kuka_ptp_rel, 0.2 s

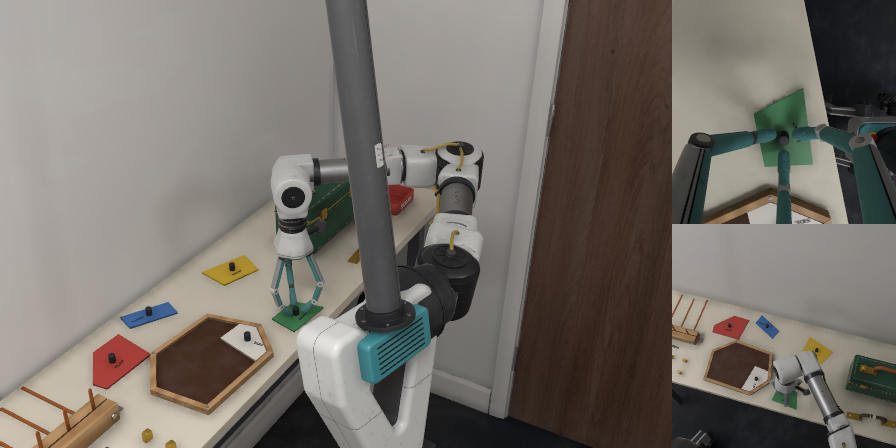R joints 109 61 -96 115 -86 90 84, 477 -226 826, 0 0 -100, -86 51 0, 23, tips 0 -18 199, 16 9 199, -15 9 199. Torso joints 208. Base. Camera -560 722 1861, 60 -62 -51, -72 -69 0

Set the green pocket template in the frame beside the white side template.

PTP_REL {A1 -0.27, A2 0.13, A3 -0.04, A4 0.18, A5 -0.25, A6 -0.20, A7 0.05}
GRIP(15.5)
SET_index({index_x -1.0, index_y -0.9, index_z 0.7})
